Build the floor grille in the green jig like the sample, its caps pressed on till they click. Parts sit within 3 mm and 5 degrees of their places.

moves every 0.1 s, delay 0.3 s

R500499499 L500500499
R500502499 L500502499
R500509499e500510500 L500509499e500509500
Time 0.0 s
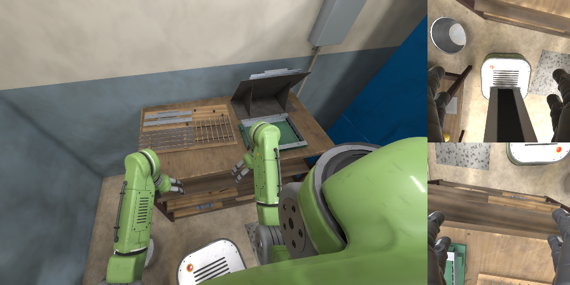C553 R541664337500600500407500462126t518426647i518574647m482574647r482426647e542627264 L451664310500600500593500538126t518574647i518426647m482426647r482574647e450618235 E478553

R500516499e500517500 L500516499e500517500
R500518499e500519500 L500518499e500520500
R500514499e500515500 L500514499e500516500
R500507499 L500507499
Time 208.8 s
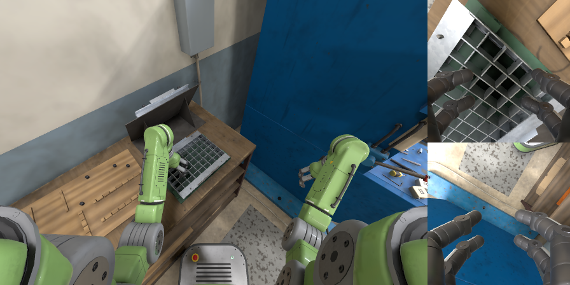C553 R606667326500600500403500522040t518472646i518528647m482528647r482472647e565631268 L447670341501600500400501492058t518543645i518468633m482468633r482531633e453631269 E500553

L446500503499469501500t500490491i500505500m500505500r500495500
L447501505500469501500t500492495i500505500m500505500r500495500
L447501509500469502500t500494498r500495500
L448501514500469501500t500494499
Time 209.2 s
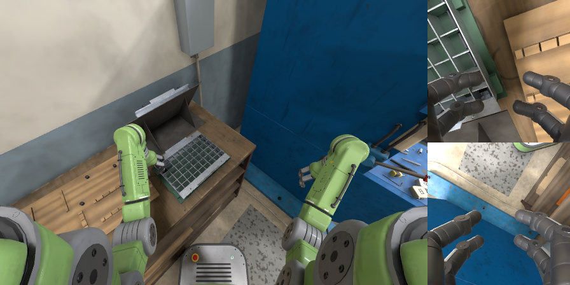C553 R606667326500600500403500522040t518472646i518528647m482528647r482472647e565631268 L426670341501600500412501453039t518531632i518476631m482476631r482524631e447631272 E500553

L450500520500469501500t500494500
L454500527500470501500t500496499i500504498m500504498r500497498
L459503531500471501500t500501500i500501500m500501500r500500501
L464507530500473501500t500500499i500501500m500501500r500499500
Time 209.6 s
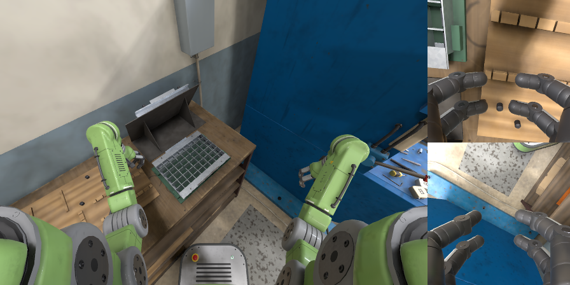C553 R606667326500600500403500522040t518472646i518528647m482528647r482472647e566631268 L403671346501600500443500418027t518523630i518480631m482480631r482520631e438630282 E500553

L475513523501477502500t500494498i500508497m500508497r500492497
L488518514501482502500t500497500i500499500m500499500r500501500
L497521507501489501500i500498501m500498501
L501520503501495501500r500505502
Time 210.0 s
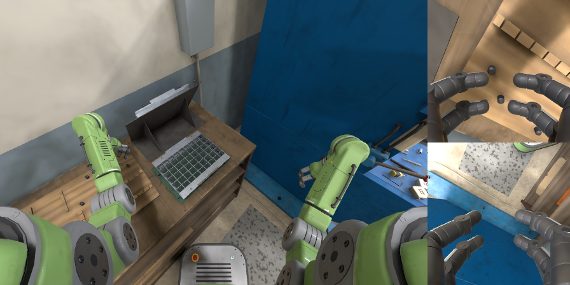C553 R606667326500600500403500522040t518472646i518528647m482528647r482472647e566631268 L388674357501600499480499402022t518521629i518483630m482483630r482517630e428626294 E500553

L502514501
L502506502
hold
hold
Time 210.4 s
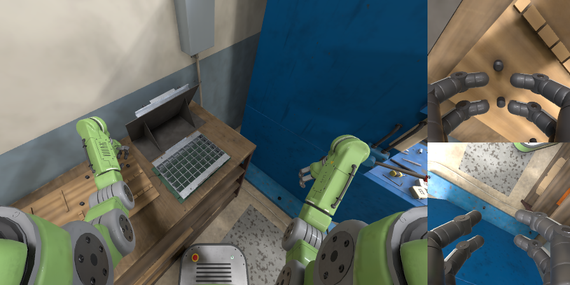C553 R606667326500600500403500522040t518472646i518528647m482528647r482472647e566631268 L386681358500600499491499400022t518520630i518481630m482481631r482519631e427627294 E500553

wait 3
L501500500
hold
L501500501
hold
hold
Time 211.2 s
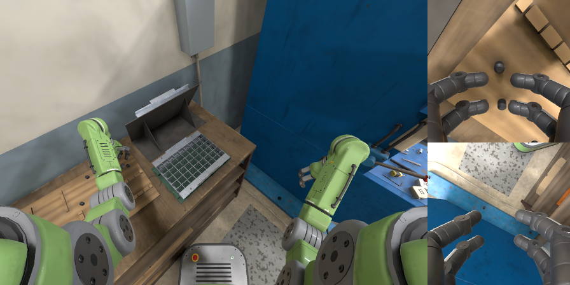C553 R606667326500600500403500522040t518472646i518528647m482528647r482472647e566631268 L386681359500600500491500400023t518520630i518481631m482481631r482519631e427627294 E500553

L501509501
L500517501
L500519501
L501517501
L501514500
L502509501
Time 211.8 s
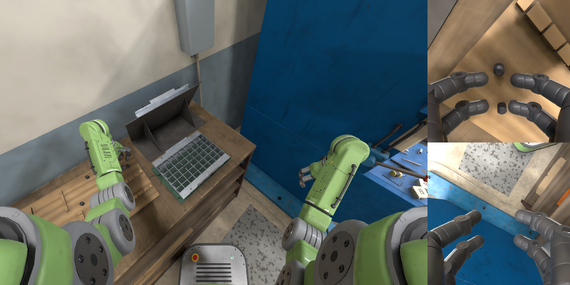C553 R606667326500600500403500522040t518472646i518528647m482528647r482472647e566631268 L386686359500600499491499400023t518520630i518481631m482481631r482519631e427627294 E500553

L501505501
hold
hold
Lt500496500i500503500m500503500r500497500
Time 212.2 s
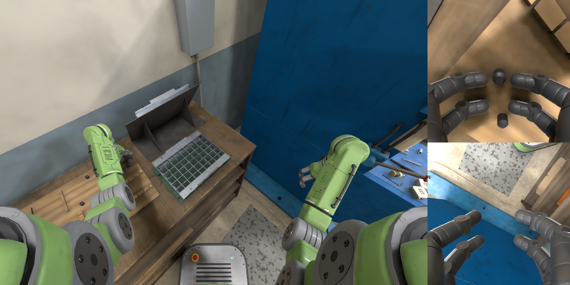C553 R606667326500600500403500522040t518472646i518528647m482528647r482472647e566631268 L386691359500600500491500400023t518520630i518481631m482481631r482519631e428628294 E500553

Lt500494500i500505500m500505500r500495500
Li500505500m500505500r500495500
Lt500497500i500505500m500505500r500495500
Lt500498500i500505500m500505500r500495500
Lt500503500i500500499m500505500r500495500
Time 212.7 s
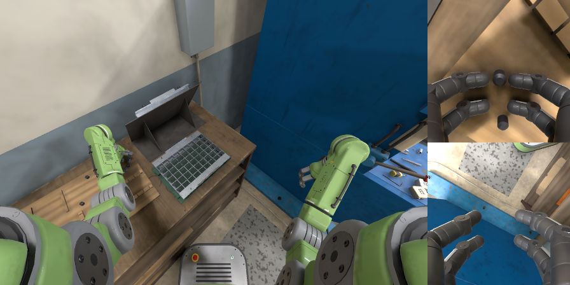C553 R606667326500600500403500522040t518472646i518528647m482528647r482472647e566631268 L386691359500600500491500400014t518515630i518485631m482485631r482516631e427628294 E500553

Li500499499m500505500r500495500
Lt500502500m500505500r500495500
Lm500505500r500495500
Lt500498500i500501500m500501499r500499499
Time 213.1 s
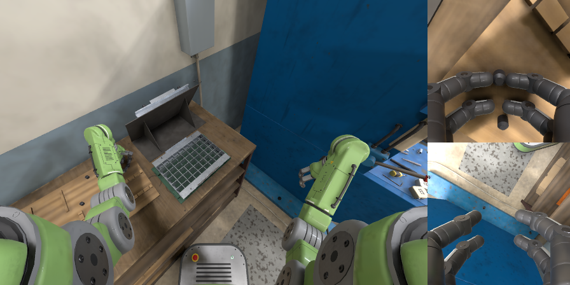C553 R606667326500600500403500522040t518472646i518528647m482528647r482472647e566631268 L386691359500600500491500400014t518516631i518486631m482490631r482511631e427628294 E500553

Lt500490496i500512494m500510493r500490493
Lt500496500i500502500m500503499r500497499
Lt500497499i500503499m500504498r500496498
Lt500490495i500513493m500513492r500486492
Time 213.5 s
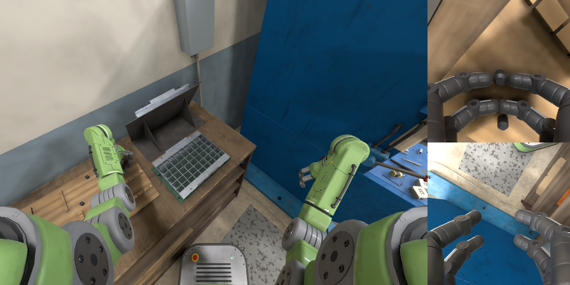C553 R606667326500600500403500522040t518472646i518528647m482528647r482472647e566631268 L386691359500600500491500400012t518515630i518487630m482494630r482507630e427628294 E500553

Lt500484489i500523483m500523482r500477482
Lt500482487i500526480m500525479r500475479
Lt500482488i500527480m500526479r500474479
hold
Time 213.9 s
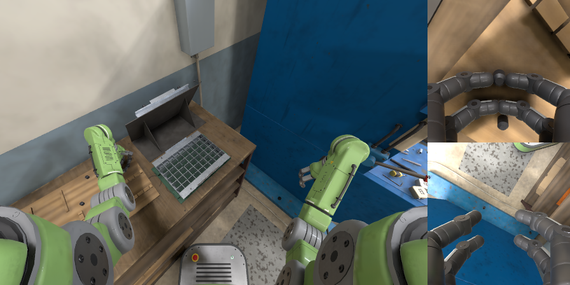C553 R606667326500600500403500522040t518472646i518528647m482528647r482472647e566631268 L386691359500600500491500400010t518513630i518487630m482494630r482506630e427628294 E500553

hold
L501488500500499500500i500528480
L503475499500497500500
L508467495500493500500
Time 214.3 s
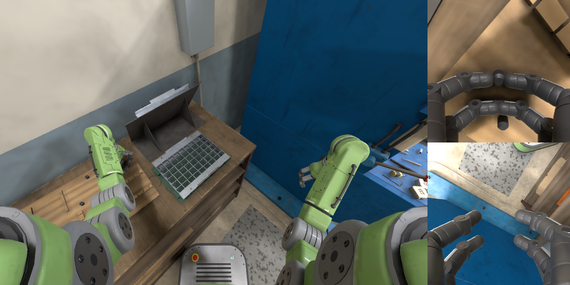C553 R606667326500600500403500522040t518472646i518528647m482528647r482472647e566631268 L386691359500600500491500400009t518512630i518487630m482495629r482505629e427628294 E500553

L515465490500489500500
L526473481499486500500
L536484475499485499500
L546494479499484499500
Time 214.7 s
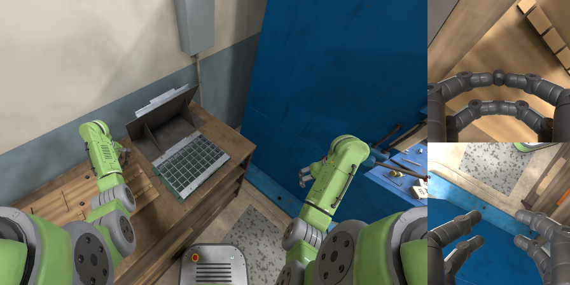C553 R606667326500600499403500522040t518472646i518528647m482528647r482472647e566631268 L389678356499600501500501400009t518512630i518487630m482495629r482505629e430629291 E500553

L552499489499483499500
L553501506499483499500
L550502522499484500500
L545502531499484500500
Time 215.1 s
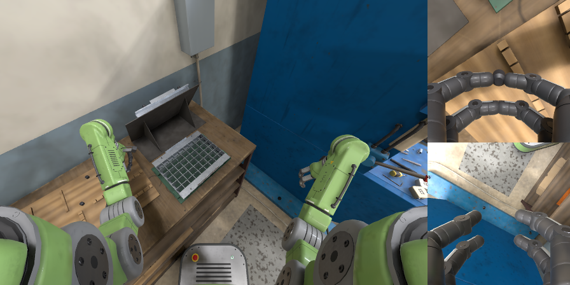C553 R606667326500600500403500522040t518472646i518528647m482528647r482472647e566631268 L404673348500600501521501402009t518512630i518487630m482495629r482505629e439635282 E500553

L539502533499485499500
L529501527500490499500
L520501518500495499500
L510500509
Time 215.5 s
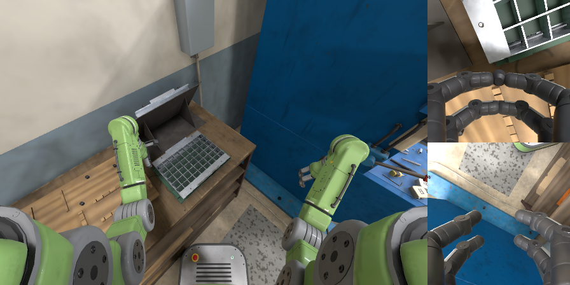C553 R606667326500600499403500522040t518472646i518528647m482528647r482472647e565631268 L424673357499600500543500410009t518512630i518487630m482495629r482505629e445634288 E500553

L504500504501499500500
hold
hold
hold
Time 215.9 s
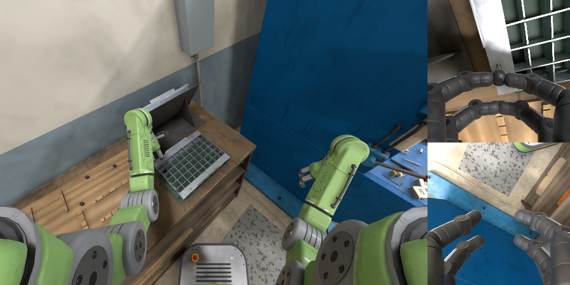C553 R606667326500600500403500522040t518472646i518528647m482528647r482472647e565631268 L431673363500600500550500414009t518512630i518487630m482495629r482505629e446633292 E500553

hold
L500502501
hold
hold
hold
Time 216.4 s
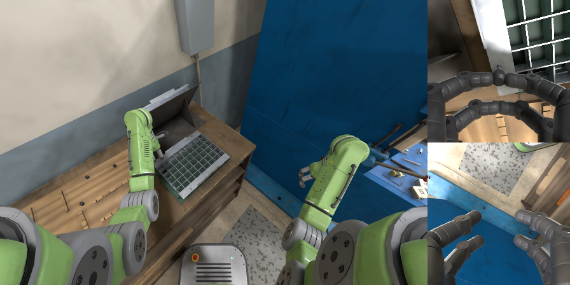C553 R606667326500600499403500522040t518472646i518528647m482528647r482472647e565631268 L431673363500600500550500413009t518512630i518487630m482495629r482505629e446633292 E500553

L501502501
L501505501501500501500
L500506501502500501500
L500506501
L501507501
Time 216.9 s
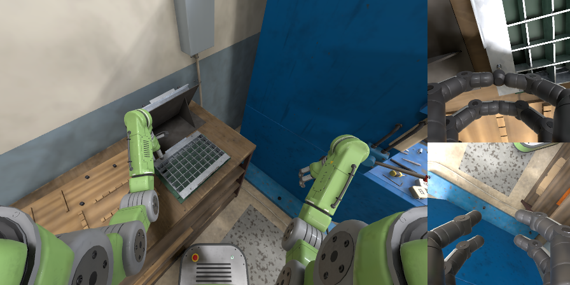C553 R606667326500600500403500522040t518472646i518528647m482528647r482472647e565631268 L431675363499600501550502414009t518512630i518487630m482495629r482505629e446633291 E500553

L501507501
L501507501
L501507501
L501507501
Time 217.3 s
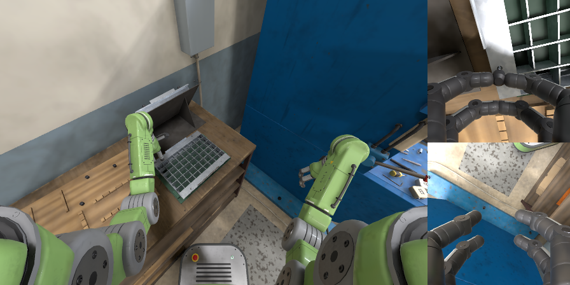C553 R606667326500600500403500522040t518472646i518528647m482528647r482472647e566631268 L431677363499600502550502414009t518512630i518487630m482495629r482505629e446634290 E500553

L501507501
L501506501
L501506501i500528478
L501507501
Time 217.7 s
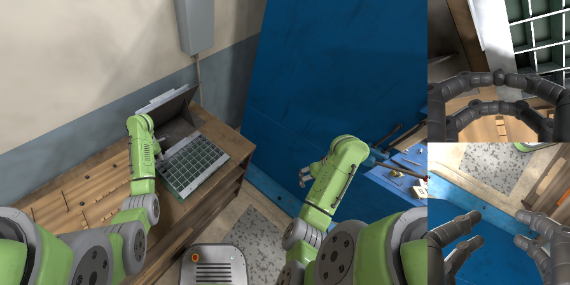C553 R606667326500600500403500522040t518472646i518528647m482528647r482472647e565631268 L431679363499600502550502414009t518512630i518487630m482495629r482505629e447635290 E500553

L501507501
L501505501
L501504501
L501504501
